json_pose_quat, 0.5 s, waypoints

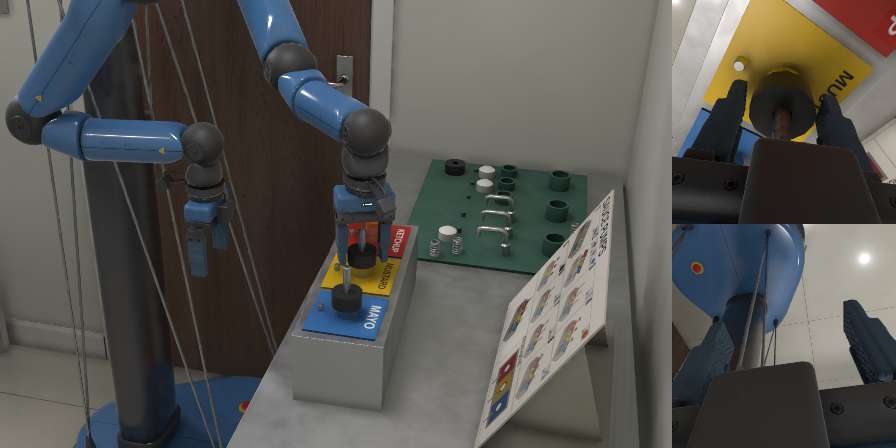R 162 -215 92, 0 0 -100, -1 -100 0, 94. L 461 -264 167, -1 0 -100, 91 41 0, 60. Base. Camera 736 -1554 925, -21 86 -47, 97 25 1
{"right": {"position": [0.162, -0.215, 0.092], "rotation": [0.001, 1.000, -0.003, 0.000], "gripper": 0.094}, "left": {"position": [0.461, -0.264, 0.167], "rotation": [0.004, -0.545, -0.838, 0.000], "gripper": 0.060}, "base": [0.000, 0.000, 0.000]}

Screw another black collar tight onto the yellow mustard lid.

{"left": {"position": [0.461, -0.265, 0.167], "rotation": [0.004, -0.543, -0.840, 0.000], "gripper": 0.020}}
